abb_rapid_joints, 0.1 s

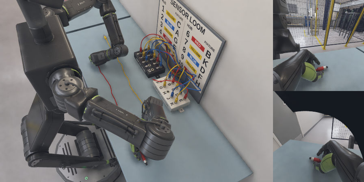R joints 86 56 -126 114 -88 108 75, 231 -405 22, -6 -67 -74, -100 0 8, 12, tips 16 28 124, 15 66 126, 6 43 74, -10 40 66, -22 39 60. L joints 91 26 -132 111 115 -94 -89, 230 256 23, -7 67 -74, 100 1 -9, 12, tips 15 -28 124, 15 -67 125, 6 -44 74, -10 -40 66, -22 -39 60. Torso joints 437. Base. Camera 69 -683 896, 26 55 -79, 91 -42 0
T_ROB_R: MoveAbsJ [85.7,56.1,-125.8,114.5,-88.3,108.5,75.5], vmax, fine, tool0;
T_ROB_R: g_MoveTo 12.1;
T_ROB_R: Set_thumb [15.6,27.6,123.9];
T_ROB_R: Set_index [15.2,65.9,125.6];
T_ROB_R: Set_middle [6.2,43.4,74.0];
T_ROB_R: Set_ring [-9.7,40.0,66.1];
T_ROB_R: Set_little [-21.5,38.7,59.6];
T_ROB_L: MoveAbsJ [90.6,25.8,-131.6,111.5,115.0,-93.7,-89.0], vmax, fine, tool0;
T_ROB_L: g_MoveTo 12.4;
T_ROB_L: Set_thumb [14.6,-27.7,124.5];
T_ROB_L: Set_index [15.0,-66.5,125.4];
T_ROB_L: Set_middle [6.3,-43.6,74.0];
T_ROB_L: Set_ring [-9.8,-40.2,65.7];
T_ROB_L: Set_little [-21.5,-39.0,59.7];
Set_torso [437.0];
Set_base [0.0,0.0,0.0];

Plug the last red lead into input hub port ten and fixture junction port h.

T_ROB_R: MoveAbsJ [84.4,55.2,-126.0,113.3,-88.9,107.5,75.4], vmax, fine, tool0;
T_ROB_R: g_MoveTo 11.9;
T_ROB_R: Set_thumb [15.0,26.7,124.2];
T_ROB_R: Set_index [15.4,66.2,125.6];
T_ROB_R: Set_middle [6.6,43.7,74.6];
T_ROB_R: Set_ring [-9.8,40.0,65.5];
T_ROB_R: Set_little [-21.3,38.6,59.7];
T_ROB_L: MoveAbsJ [89.3,25.5,-131.9,110.3,113.9,-93.2,-89.4], vmax, fine, tool0;
T_ROB_L: g_MoveTo 11.8;
T_ROB_L: Set_thumb [14.7,-27.7,124.5];
T_ROB_L: Set_index [15.3,-66.3,125.5];
T_ROB_L: Set_middle [6.3,-43.7,74.2];
T_ROB_L: Set_ring [-9.8,-40.1,65.7];
T_ROB_L: Set_little [-21.3,-39.0,59.7];
